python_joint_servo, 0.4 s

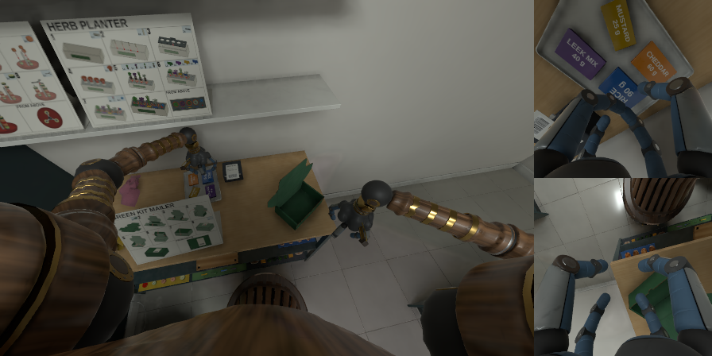R joints 80 73 -119 137 57 -84 18, 407 -301 212, 0 0 -100, 71 71 0, 80, tips 0 -50 179, 50 0 179, 0 50 179, -50 0 179. L joints 51 67 -104 63 75 -68 -50, 747 453 81, 0 0 -100, -37 93 0, 79, tips 0 49 179, 8 0 164, 0 -50 179, -7 0 164. Torso joints 612. Base. Head 5 55. Camera 109 6 966, 57 5 -82, 9 -100 0
right.servo_j([1.403, 1.273, -2.080, 2.398, 0.992, -1.465, 0.318])
right.gripper.move(0.080)
right.move_thumb(0.000, -0.050, 0.179)
right.move_index(0.050, 0.000, 0.179)
right.move_middle(0.000, 0.050, 0.179)
right.move_ring(-0.050, 0.000, 0.179)
left.servo_j([0.888, 1.175, -1.809, 1.101, 1.304, -1.190, -0.875])
left.gripper.move(0.079)
left.move_thumb(0.000, 0.049, 0.179)
left.move_index(0.008, 0.000, 0.164)
left.move_middle(0.000, -0.050, 0.179)
left.move_ring(-0.007, 0.000, 0.164)
torso.move(0.612)
base.move(0.000, 0.000, 0.000)
head.move(0.086, 0.959)

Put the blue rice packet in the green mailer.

right.gripper.move(0.079)
right.move_thumb(0.000, -0.050, 0.178)
left.servo_j([0.868, 1.140, -1.805, 1.038, 1.291, -1.159, -0.909])
left.move_thumb(0.000, 0.050, 0.179)
left.move_index(0.003, 0.000, 0.160)
left.move_ring(-0.002, 0.000, 0.160)
